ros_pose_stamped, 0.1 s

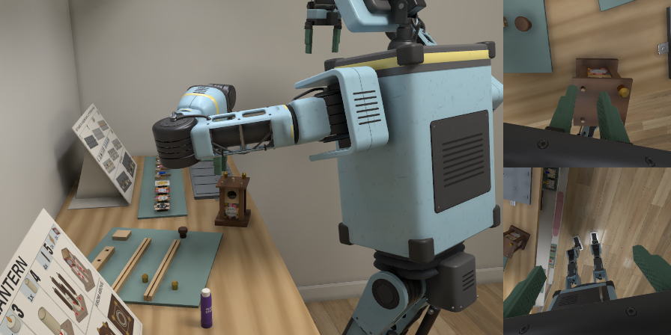R 417 -114 491, 0 0 -100, 0 -100 0, 110. L 391 299 169, 1 1 -100, 56 -83 0, 27. Base. Camera -634 963 578, 76 -57 -31, -60 -80 1
right_pose: {position: {x: 0.4171, y: -0.1135, z: 0.4908}, orientation: {x: -1.000, y: 0.000, z: -0.001, w: 0.001}}
right_gripper: {position: 0.1100}
left_pose: {position: {x: 0.3907, y: 0.2990, z: 0.1691}, orientation: {x: -0.955, y: -0.296, z: -0.005, w: 0.001}}
left_gripper: {position: 0.0267}
base: {forward: 0.0000, left: 0.0000, turn_left: 0.000}

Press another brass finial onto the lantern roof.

right_pose: {position: {x: 0.4172, y: -0.1132, z: 0.4906}, orientation: {x: -1.000, y: 0.000, z: -0.001, w: 0.000}}
left_pose: {position: {x: 0.3555, y: 0.3390, z: 0.1541}, orientation: {x: -0.956, y: -0.294, z: -0.004, w: 0.002}}
base: {forward: -0.0001, left: 0.0000, turn_left: 0.000}
